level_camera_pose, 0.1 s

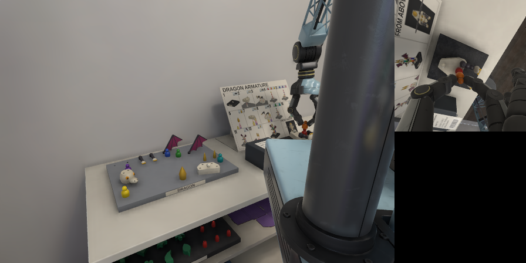R 444 280 870, 8 99 -8, 74 -11 -67, 12, tips 0 -19 176, 30 114 165, 0 16 178, -30 115 165. Camera 409, -1 34 94, 100 4 0
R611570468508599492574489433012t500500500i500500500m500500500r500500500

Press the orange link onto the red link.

R611572467508599492574489433000t500506498i500502499m500491497r500501499
